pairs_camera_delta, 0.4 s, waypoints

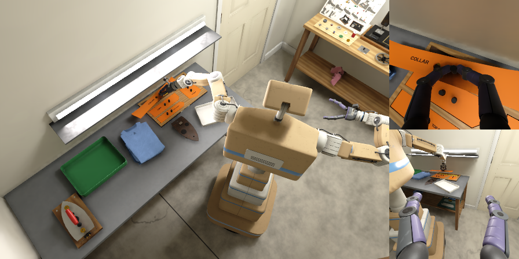R 790 -123 1648, -88 -29 38, 46 -74 49, 126, tips 0 -74 146, 0 74 147. L -244 -271 2016, -72 19 67, 31 -77 56, 7, tips 0 11 145, 0 -12 146. Base. Camera 1684, 0 -52 -86

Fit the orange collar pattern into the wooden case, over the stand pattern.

R: position x=-1 y=+0 z=+0 rotation rx=+0.0 ry=-0.1 rz=-0.1 | L: position x=-1 y=+0 z=+0 rotation rx=-0.1 ry=-0.1 rz=+0.1 grip=-7 thumb thumb_x=+0 thumb_y=-21 thumb_z=-11 index index_x=+0 index_y=+31 index_z=-18 | base forward=-19 left=+32 turn_left=-7.5
